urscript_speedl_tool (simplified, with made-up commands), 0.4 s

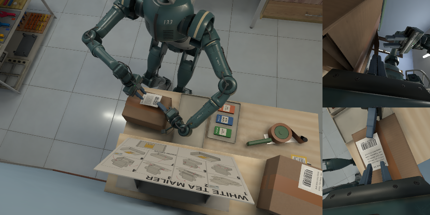R -176 1058 487, 38 91 -19, -47 1 -88, 24. L -85 1083 438, -64 13 76, -8 -99 10, 0. Base. Camera 1228, -6 93 36, 100 7 0

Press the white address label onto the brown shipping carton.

right: speedl(in_tool([-0.017, -0.003, 0.086, 0.00, 0.00, 0.00]), a=5)
right: rq_move(200)
left: speedl(in_tool([0.001, -0.017, -0.003, 0.00, 0.00, 0.00]), a=5)
left: rq_move(248)
set_base([0.000, 0.000, 0.000])
